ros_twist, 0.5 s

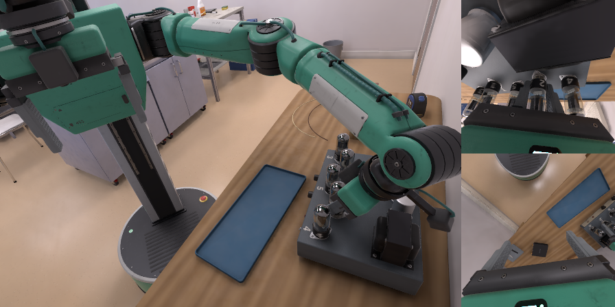R 575 56 353, 0 0 -100, 0 100 0, 110. L 692 398 89, -49 -11 -86, 21 -98 1, 30. Camera 942 134 506, -77 22 -60, 39 90 -18

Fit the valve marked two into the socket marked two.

right_twist: {linear: {x: 0.000, y: -0.001, z: 0.000}, angular: {x: 0.00, y: 0.00, z: 0.00}}
right_gripper: {position: 0.110}
left_twist: {linear: {x: -0.005, y: -0.001, z: -0.032}, angular: {x: 0.00, y: 0.00, z: 0.00}}
left_gripper: {position: 0.000}
